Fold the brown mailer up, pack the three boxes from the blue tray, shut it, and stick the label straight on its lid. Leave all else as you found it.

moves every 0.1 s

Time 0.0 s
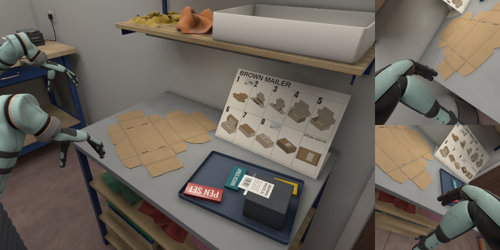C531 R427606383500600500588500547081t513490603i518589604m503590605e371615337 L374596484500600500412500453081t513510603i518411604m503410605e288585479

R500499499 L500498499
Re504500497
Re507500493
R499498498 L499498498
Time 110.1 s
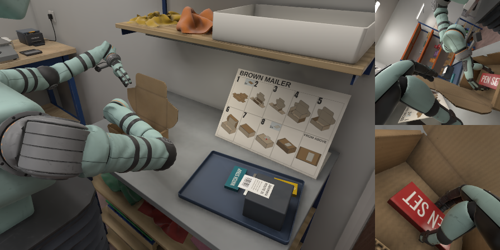C531 R450647465500600500566500575047t512509605i517568605m503568605e480606387 L434601504549583472467547582081t513509604i518413605m504413605e360585483

R500499498t500499500i500502500m500502500
Rt500498500i500502500m500502500
Rt500494500i500506500m500506500
Rt500492500i500508500m500509500
Rt501495500i500506500m500507500
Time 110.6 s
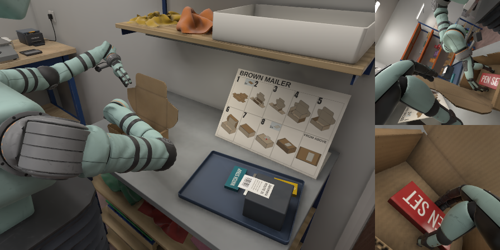C531 R450647465500600500566500575058t512504605i517574605m503574605e480606387 L434601504549583472467547582081t513509604i518413605m504413605e360586483

Rm500502500
R500497499
R500489499
R500480498
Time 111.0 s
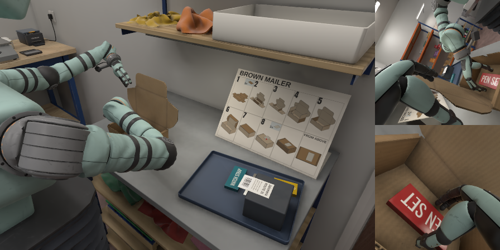C531 R450644465500600500566500575063t513502605i517577605m503576605e480606387 L434601504549583472467547582081t513509604i518413605m504413605e360586483

R501470497t500501500e505489506
R501462496e506486507
R502459492e506487505
R505461487
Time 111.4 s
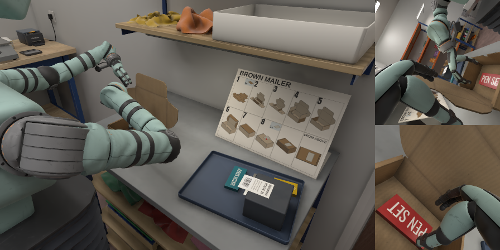C531 R451628462500600501566500575062t513502605i517577605m503576605e483601389 L434601505549583472467547582081t513509604i518413605m504413605e360586484

R513471480 L500498498
R521482473499501500500
R527490470499508500500
R529495470500514500500
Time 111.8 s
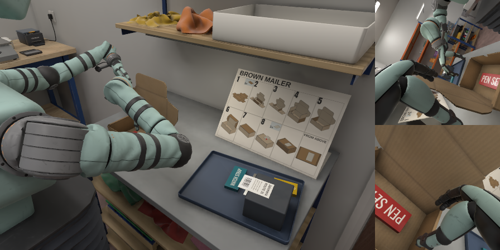C531 R459622453500600501570500571062t513502605i517577605m503576605e491599382 L434601504549583472467547582081t513509604i518413605m504413605e360586484

R528498469499517500500e524484482
R528498469499518500500e530467484
R529498470499518500500e530460483
R531498470499518500500e526459482
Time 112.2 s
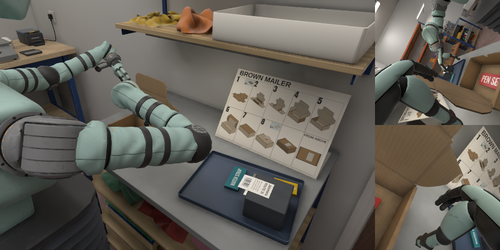C531 R474621439500600501588500548062t513502605i517577605m503576605e503588374 L434601504549583472467547582081t513509604i518413605m504413605e360586484

R533498472499518500500e521461482
R534498475499518500500e516470481
R536498479499518500500e512478481
R538498482499518500500e510478482
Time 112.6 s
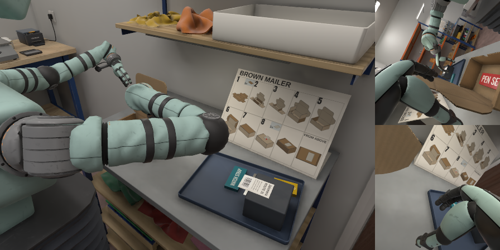C531 R487621430500600501596500526062t513502605i517577605m503576605e511574365 L434601504549583472467547582081t513509604i518413605m504413605e360586484

R538499482499518500500
R537499483500518500500
R537499484500518500500
R538498484499518500500
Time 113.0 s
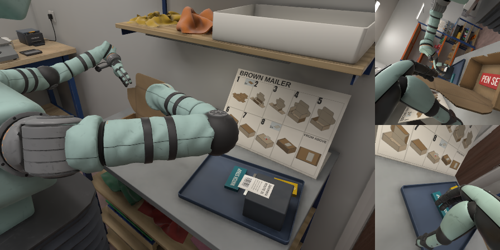C531 R506621422499600500600501495062t513502605i517577605m503576605e514568356 L434601504549583472467547582081t513509604i518413605m504413605e360586484

R538498484500517499500e503486488
R537498483500517499500e503484488
R537498483500518500500e502487491
R537499484500517500500e501492493
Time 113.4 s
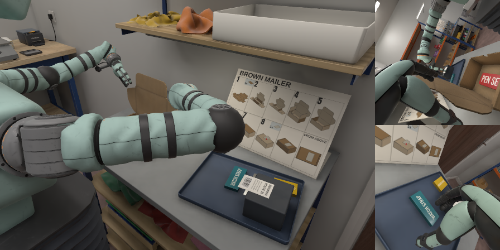C531 R523621415499600500595501469062t513502605i517577605m503576605e516562351 L434601504549583472467547582081t513509604i518413605m504413605e360586484

R537499484500515499500
R536501484500513499500
R531511486500508500500
R524521489
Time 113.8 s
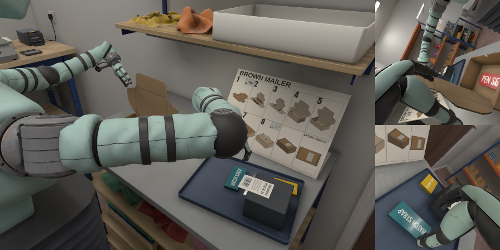C531 R538625409499600500589501454062t513502605i517577605m503576605e516562347 L434601504549583472467547582081t513509604i518413605m504413605e360585483

R513531494
R504534497
R499522499
hold
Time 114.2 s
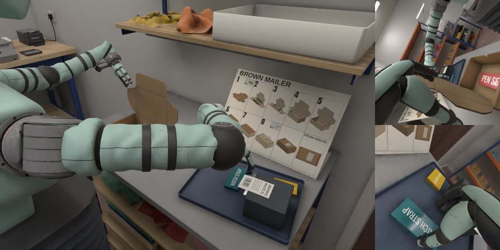C531 R541637408499600500589501454062t513502605i517577605m503576605e516569347 L434601504549583472467547582081t513509604i518413605m504413605e360585483

hold
hold
R501509498
R502520497
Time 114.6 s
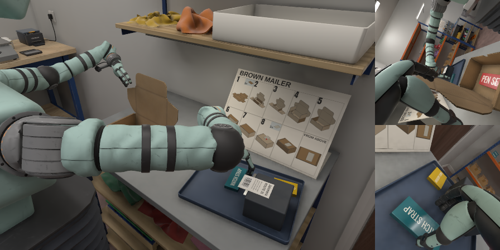C531 R541638407500600500589500454062t513502605i517577605m503576605e516571347 L434601504549583472467547582081t513509604i518413605m504413605e360585483

R500520497
R500514498
R499509499
R498505500
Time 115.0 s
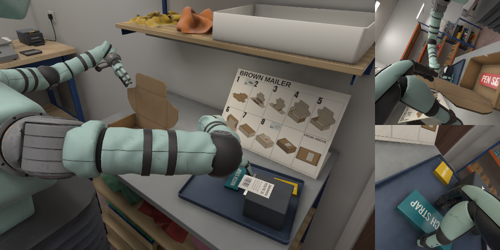C531 R541646407499600500589500454062t513502605i517577605m503576605e515575347 L434601504549583472467547582081t513509604i518413605m504413605e360585483

hold
hold
R500498499t500501500i500497500m500497500
Rt500507500i500492500m500492500
Rt500510500i500488500m500488500
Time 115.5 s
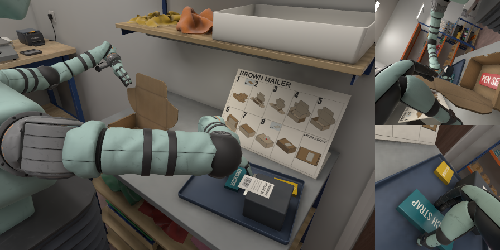C531 R541647407500600500589500454054t513505605i517572605m503572605e515575348 L434601504549583472467547582081t513509604i518413605m504413605e360585483

Rt500510500i500488500m500488500
Rt500510500i500488500m500489500
Rt500499500i501500500m500499500
Rt500510499i500495499m500498499
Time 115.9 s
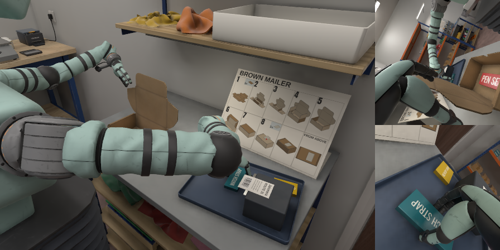C531 R541647407500600500589500454044t513509605i518565606m503564606e515575348 L434601504549583472467547582081t513509604i518413605m504413605e360585483

Rt501522496i500489498m501495498
R499497499t502530493i499483496m501491497
R499490499
R499482499t502530492i499480495m500487497
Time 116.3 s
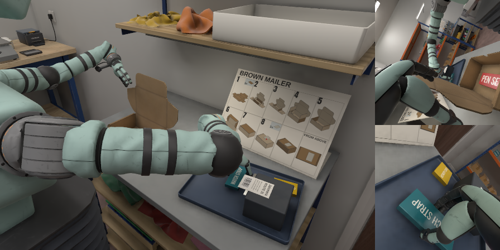C531 R541644407500600500589500454040t513512605i517564605m504565605e515574347 L434601504549583472467547582081t513509604i518413605m504413605e360585483

R499477499t502529492
R499475499
R499483500i500480495
hold
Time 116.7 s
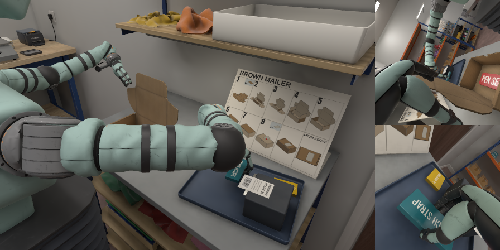C531 R541636407500600500589500455040t513512605i517564605m503564606e516570346 L434601504549583472467547582081t513509604i518413605m504413605e360585483

hold
hold
R499479499
R498461500500499500500
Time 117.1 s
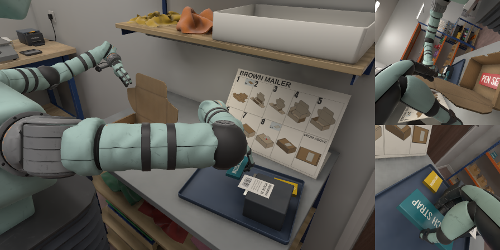C531 R541631407500600500589500455040t513512605i518564605m503564606e516568345 L434601504549583472467547582081t513509604i518413605m504413605e360585483

R490458503500497500500
R481463507500495500500
R471477512500490500500
R463491515499484500500
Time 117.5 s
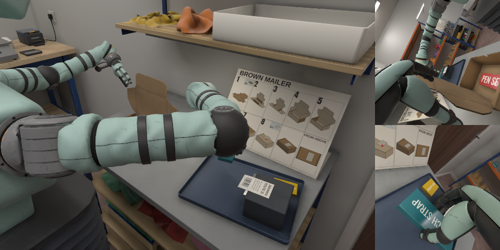C531 R534619410500600501593500463040t513512605i518564605m503564606e516560345 L434601504549583472467547582081t513509604i518413605m504413605e360585483

R459497517499482500500
R458499517500482500500
R458499517500482501500
R459499517500483501500
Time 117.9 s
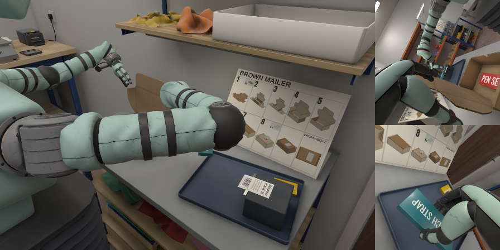C531 R516619418500600500600500490040t513512605i518564605m503564606e516560350 L434601504549583472467547582081t513509604i518413605m504413605e360585483

R459499517500483500500
R458500516500482500500
R458500516500482501500e495511520
R459499517500482501500
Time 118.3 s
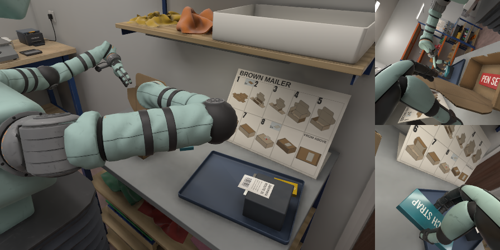C531 R495619427500600500598500521040t513512605i518564605m503564606e514563359 L434601504549583472467547582081t513509604i518413605m504413605e360585483

R460499518500482501500
R460500519501482501500
R462500522501483500500
R465500526500483500500
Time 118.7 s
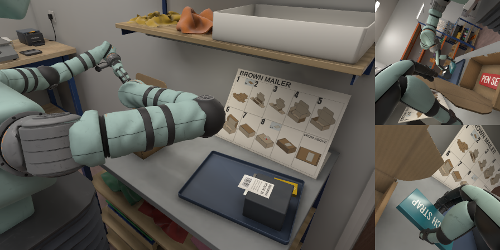C531 R478620437501600499589500546040t513512605i518564605m503564606e509567371 L434601504549583472467547582081t513509604i518413605m504413605e360585483

R467501528500482501500
R469502530501482501500e485521522
R470502530501482500500
R470502530501483500500
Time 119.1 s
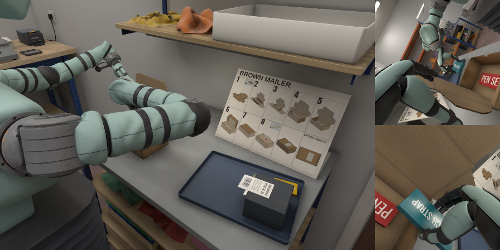C531 R464621450501600499573500569040t513512605i518564605m503564606e502573382 L434601504549583472467547582081t513509604i518413605m504413605e360586484

R469501530501488501500
R469502530501494501500
R472509528
R476517525
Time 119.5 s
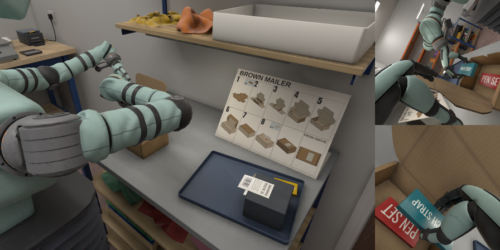C531 R451625464500600499567501575040t513512605i518564605m503564606e491577393 L434601505549583472467547582081t513509604i518413605m504413605e360585484

R486528515
R495537504
R500535499
R502527498501500500500
